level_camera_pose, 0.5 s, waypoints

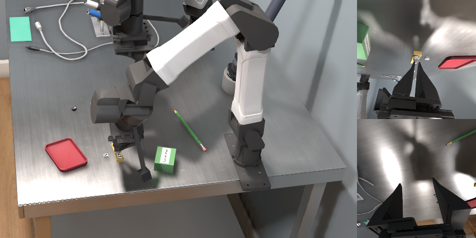R -6 837 1341, 3 100 1, 22 0 -98, 75. L -58 912 1059, -28 79 55, -94 -11 -32, 9. Camera 939, 6 61 79, 100 -9 0
R499709585503600501522500402075 L485728515472579555406489468009

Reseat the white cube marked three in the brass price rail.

L486728514472579555406490467000
